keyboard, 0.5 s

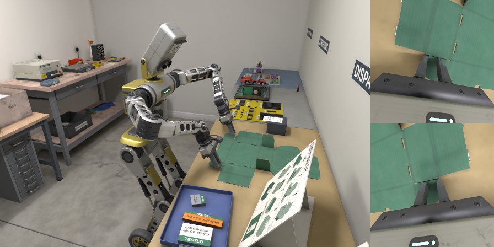R 144 687 1025, 45 89 -8, -38 11 -92, 24. L 277 688 1355, 39 89 -25, -36 -11 -93, 24. Base. Camera 1538, -1 42 91, 100 2 0

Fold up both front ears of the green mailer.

R> a3 r3 s7 i4 l2 x2 L> d3 r4 w7 k5 j2 x2
